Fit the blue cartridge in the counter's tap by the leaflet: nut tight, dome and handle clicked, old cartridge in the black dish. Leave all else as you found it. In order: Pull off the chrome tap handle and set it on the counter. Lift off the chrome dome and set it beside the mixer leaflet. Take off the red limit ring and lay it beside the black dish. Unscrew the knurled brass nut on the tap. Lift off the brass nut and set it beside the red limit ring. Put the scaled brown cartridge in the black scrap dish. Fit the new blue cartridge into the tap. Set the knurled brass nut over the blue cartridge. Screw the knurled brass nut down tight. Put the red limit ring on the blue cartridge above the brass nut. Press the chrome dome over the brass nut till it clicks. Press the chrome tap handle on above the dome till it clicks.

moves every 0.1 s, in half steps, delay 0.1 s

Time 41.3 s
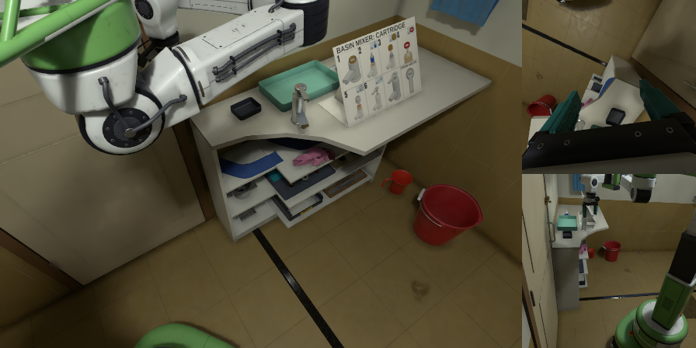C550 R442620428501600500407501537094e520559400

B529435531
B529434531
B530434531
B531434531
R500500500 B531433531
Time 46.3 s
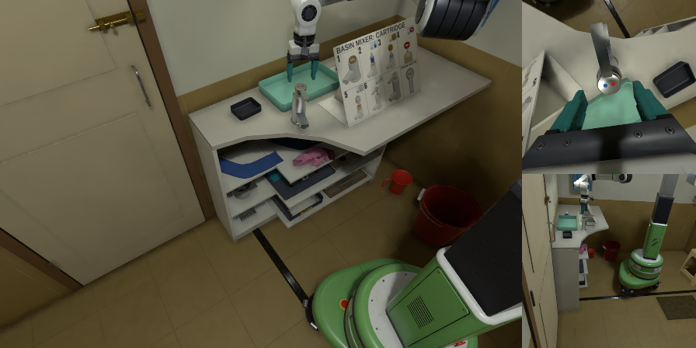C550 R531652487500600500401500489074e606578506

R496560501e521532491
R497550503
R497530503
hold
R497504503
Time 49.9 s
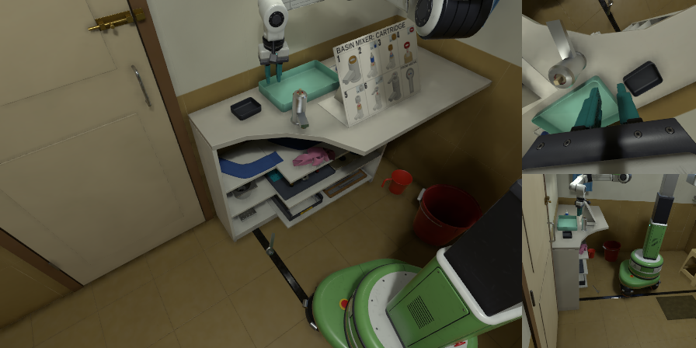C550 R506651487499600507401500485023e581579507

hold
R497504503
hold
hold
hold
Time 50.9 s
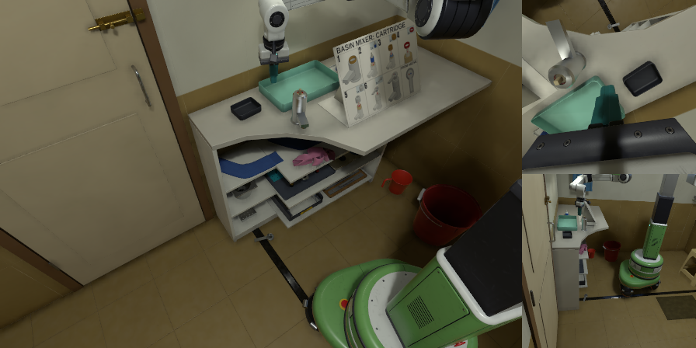C550 R506651487499600507401500484000e581580507

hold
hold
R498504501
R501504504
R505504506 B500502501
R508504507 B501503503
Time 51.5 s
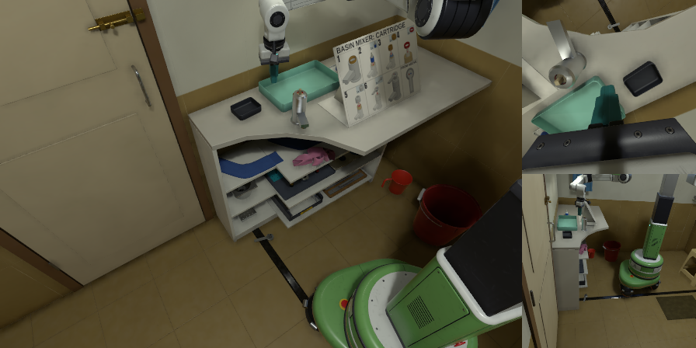C550 R506651487499600507401500484000e582579507

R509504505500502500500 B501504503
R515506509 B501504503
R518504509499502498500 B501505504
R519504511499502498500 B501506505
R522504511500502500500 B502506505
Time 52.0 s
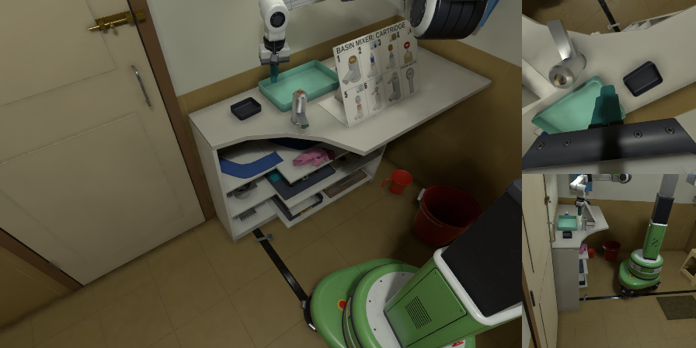C550 R506651487499600507401500484000e581579507

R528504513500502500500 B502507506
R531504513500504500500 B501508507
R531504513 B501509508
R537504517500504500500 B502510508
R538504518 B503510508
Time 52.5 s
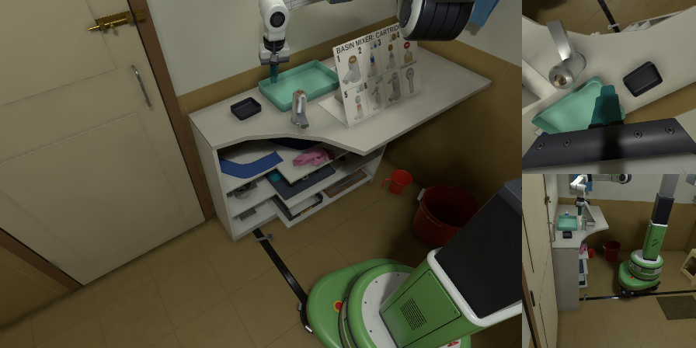C550 R506651486498600507401500484000e581578506

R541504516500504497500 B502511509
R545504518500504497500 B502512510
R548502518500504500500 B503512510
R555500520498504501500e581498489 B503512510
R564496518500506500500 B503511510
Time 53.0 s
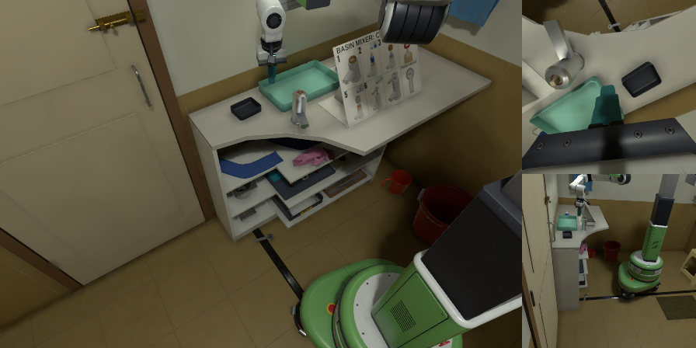C550 R504652487500600508401501484000e581576504

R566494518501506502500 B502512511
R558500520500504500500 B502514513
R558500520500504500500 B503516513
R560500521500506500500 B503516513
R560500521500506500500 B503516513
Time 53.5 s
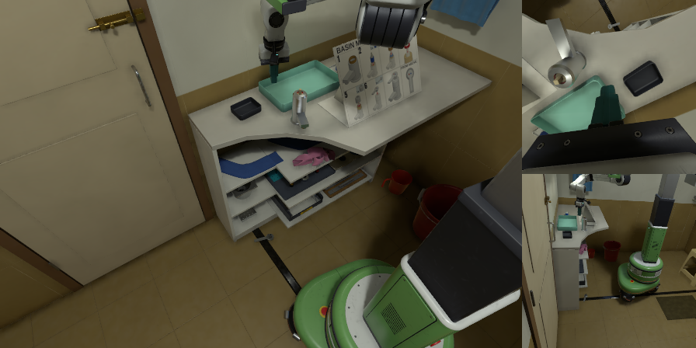C550 R506651487499600507401500484000e586574499

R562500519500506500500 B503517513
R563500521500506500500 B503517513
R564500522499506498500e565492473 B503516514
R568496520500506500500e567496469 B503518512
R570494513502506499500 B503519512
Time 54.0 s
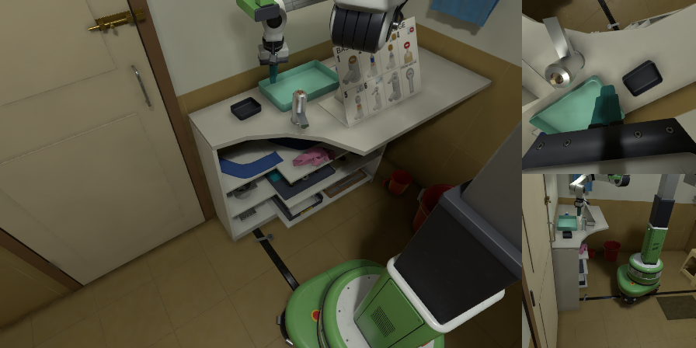C550 R505652488499600507401500484000e586572491

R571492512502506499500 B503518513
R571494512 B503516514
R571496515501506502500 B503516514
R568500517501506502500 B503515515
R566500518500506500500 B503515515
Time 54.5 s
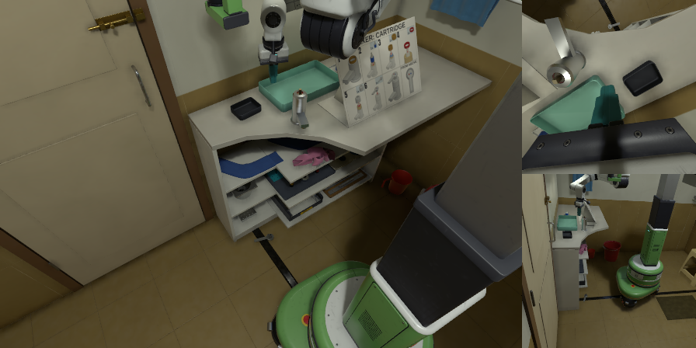C550 R506651487499600507401500484000e587568478

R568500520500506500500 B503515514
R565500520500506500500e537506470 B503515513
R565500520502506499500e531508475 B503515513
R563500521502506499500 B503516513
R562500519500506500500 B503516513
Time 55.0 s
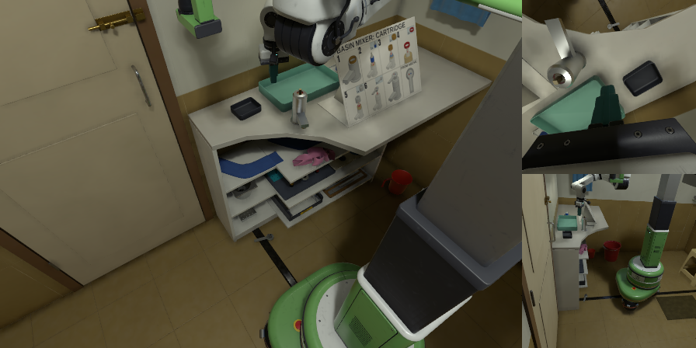C550 R506651487499600507401500484000e586565465

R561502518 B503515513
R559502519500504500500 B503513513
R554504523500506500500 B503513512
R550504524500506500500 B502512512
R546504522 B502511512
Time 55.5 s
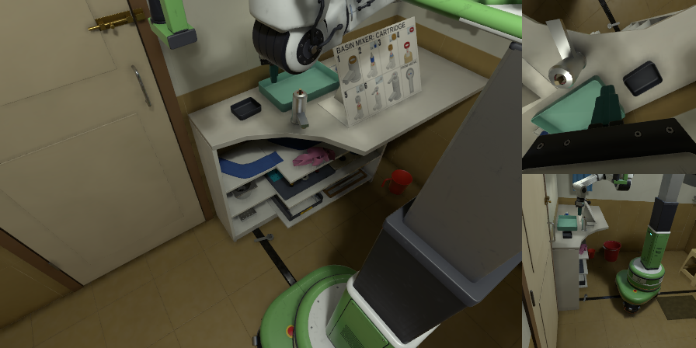C550 R507651486499600508401500484000e580563454

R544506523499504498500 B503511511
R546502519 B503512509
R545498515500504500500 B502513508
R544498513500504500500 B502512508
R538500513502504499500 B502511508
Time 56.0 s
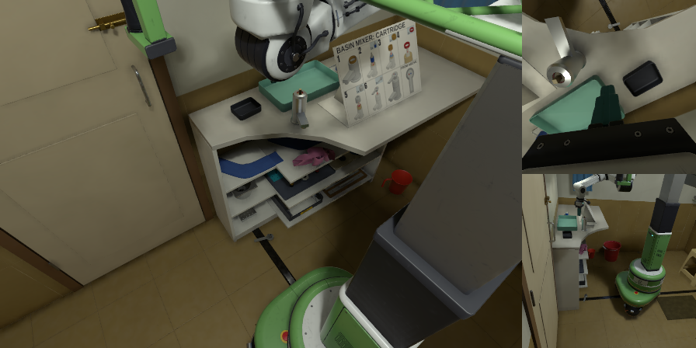C550 R506651487499600507401500484000e574563446

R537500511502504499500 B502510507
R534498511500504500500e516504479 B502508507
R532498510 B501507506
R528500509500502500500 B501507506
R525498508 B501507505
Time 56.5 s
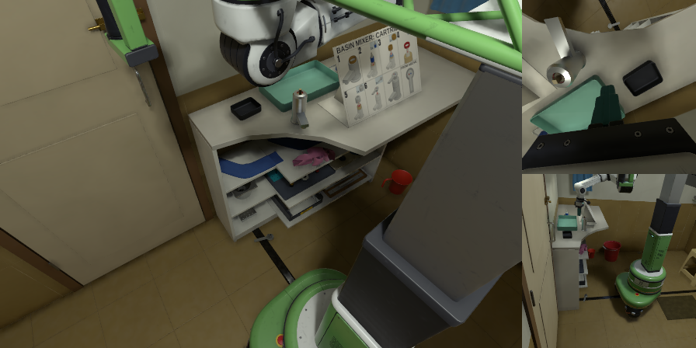C550 R506651487499600507401500484000e570563439

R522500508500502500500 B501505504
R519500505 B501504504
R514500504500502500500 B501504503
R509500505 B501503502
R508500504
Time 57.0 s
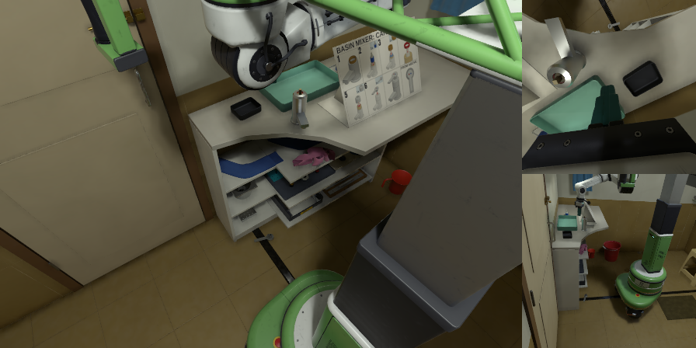C550 R506651487499600507401500484000e568563436

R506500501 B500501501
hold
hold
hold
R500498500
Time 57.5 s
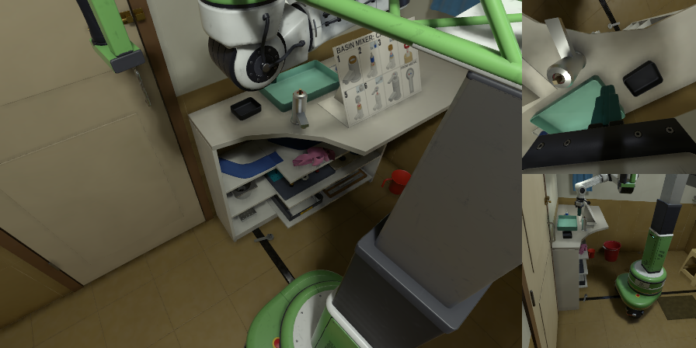C550 R506651487499600507401500484000e567563435

hold
hold
R500502474500504500540
R500506446500508500540
R499510419500524500540
R498514402498544501540
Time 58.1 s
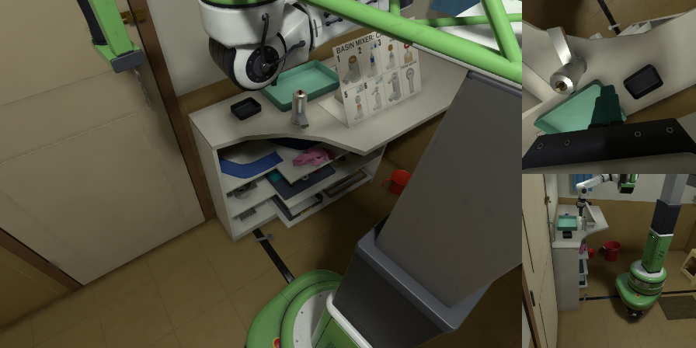C550 R506652481499600507401500487002e569562433

R498516393498566501540e523512461
R500518395497582500540e523528461
R499524403497592500500e523544461
R501532412497598503500e517558458
R500536420497600503500e516568453
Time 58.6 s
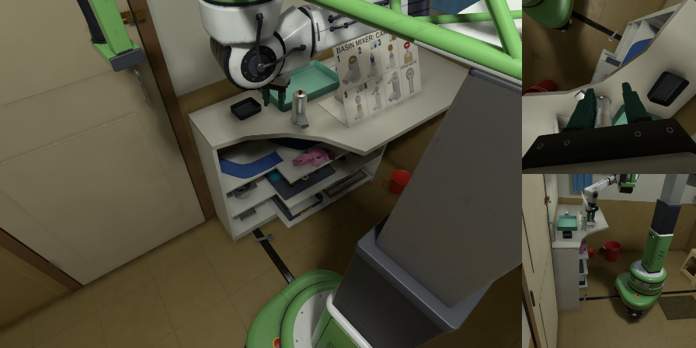C550 R506657455503600506412500547047e575568422

R499544426498600501500e511584447
R499556432498600501500e507594438
R498566440498600501500e502602429
R498574453498598501500e491606422
R499580464498598501500e483604416
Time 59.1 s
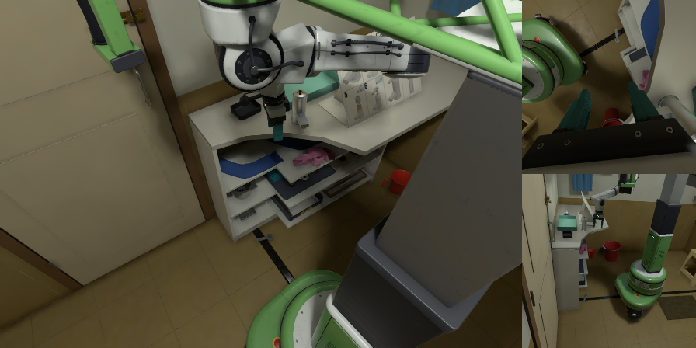C550 R506670436505600501484500599060e578590406

R500584477498598501500e474600413
R499584486500598500500e465596415
R499586493501600502500e453592417
R499588498501600502500e446586418
R500588500501598502500e443574430
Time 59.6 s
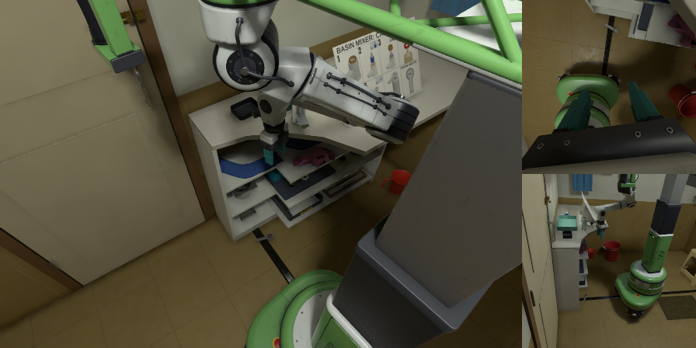C550 R506693430502600497569500573060e570617383

R498586501500596500500e454552460
R498586501502598499500e470534485
R500588500502598499500e484520505
R500588500503598500500e485518510
R501586502503598500500e477524506
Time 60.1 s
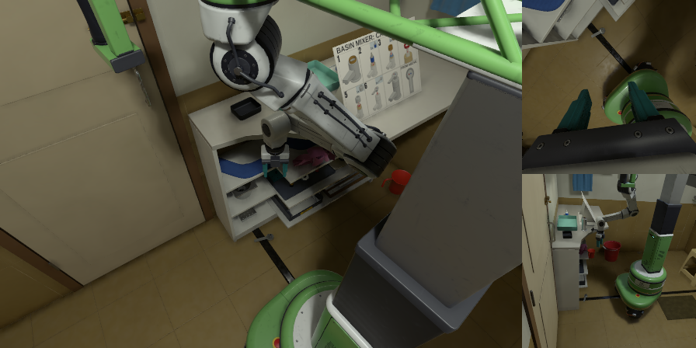C550 R506717430500600498599500490060e559630374

R498586501502600499500e470530504
R500588500500598500500e467532506
R500596500500594500500e465530518
R500602500502586499500e459534523
R500604500502568499500e452538521
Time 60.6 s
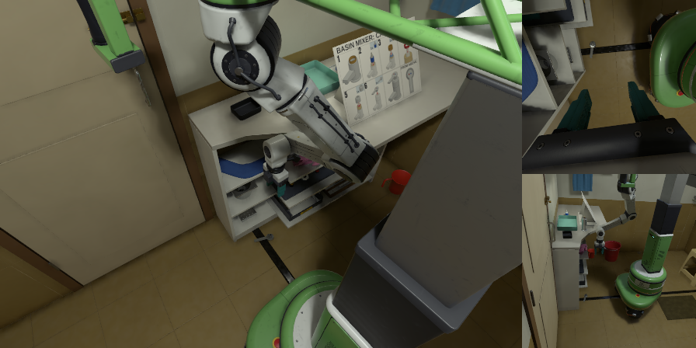C550 R506742430499600499554500416060e551638377

R500598500500548500500
R500578500500528500500
R500554497
R502528499502502499500
hold
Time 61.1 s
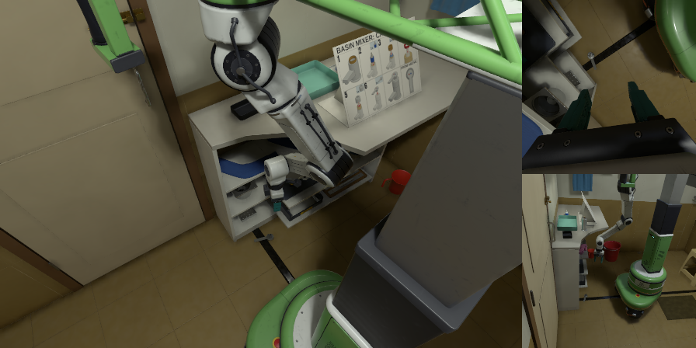C550 R506765430500600500517500401060e539647381

R498500501500500500500
R500498500
hold
R500502500
R500508500e497510497
R500516500e499518496
